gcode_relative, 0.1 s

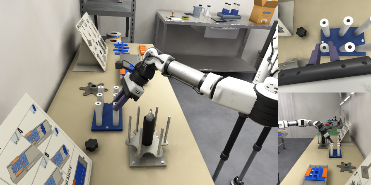R 844 -160 106, 59 -7 -81, -11 -99 0, 22. Camera 1017 438 546, -34 -78 -52, -93 36 7

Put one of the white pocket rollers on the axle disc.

G91 G1 X0.0 Y0.0 Z0.0 A0.0 B0.0 C0.0 S0.0
